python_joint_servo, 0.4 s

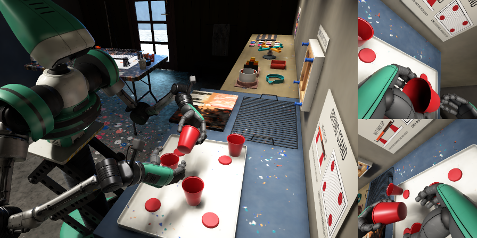R joints 29 49 -14 115 86 -59 79, 507 -115 1007, -7 97 -22, 86 -6 -51, 68, tips 15 6 124, 21 89 126, 4 88 125, -12 89 122, -28 91 109. L joints 32 14 -12 112 55 -77 81, 531 17 1005, -6 -97 -23, -86 -7 51, 62, tips 15 -9 124, 21 -86 126, 4 -86 125, -12 -81 122, -28 -83 109. Torso joints 229. Base. Camera 723 -619 1480, -29 80 -52, 95 31 -5
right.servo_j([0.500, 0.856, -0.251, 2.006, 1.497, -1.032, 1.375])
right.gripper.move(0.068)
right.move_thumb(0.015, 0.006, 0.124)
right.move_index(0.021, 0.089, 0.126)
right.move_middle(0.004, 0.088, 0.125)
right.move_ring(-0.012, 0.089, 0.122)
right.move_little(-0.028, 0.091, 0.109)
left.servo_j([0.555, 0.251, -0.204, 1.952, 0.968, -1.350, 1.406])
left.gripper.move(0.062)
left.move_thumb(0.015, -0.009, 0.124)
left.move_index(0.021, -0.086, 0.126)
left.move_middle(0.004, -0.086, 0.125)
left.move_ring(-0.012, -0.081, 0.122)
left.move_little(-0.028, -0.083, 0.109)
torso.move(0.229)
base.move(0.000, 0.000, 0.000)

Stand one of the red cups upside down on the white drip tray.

right.servo_j([0.463, 0.727, -0.288, 1.982, 1.463, -0.904, 1.474])
right.move_index(0.021, 0.088, 0.125)
left.servo_j([0.409, 0.233, -0.152, 2.008, 1.049, -1.211, 1.471])
left.gripper.move(0.048)
left.move_thumb(0.015, -0.015, 0.124)
left.move_index(0.021, -0.083, 0.126)
left.move_middle(0.004, -0.083, 0.125)
left.move_little(-0.027, -0.084, 0.109)
